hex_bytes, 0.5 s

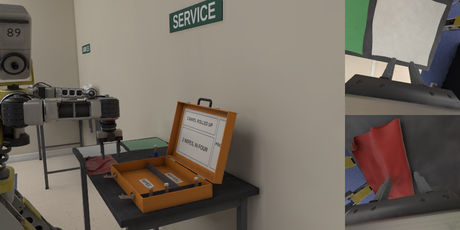R -300 412 1442, 0 100 0, 92 0 38, 60. L -450 356 1787, 9 98 -18, -90 0 -43, 36. Base. Camera 450, 0 16 99, 100 3 0

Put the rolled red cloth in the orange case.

7FD7FF89C800800800738800800800800800800AD0800800800
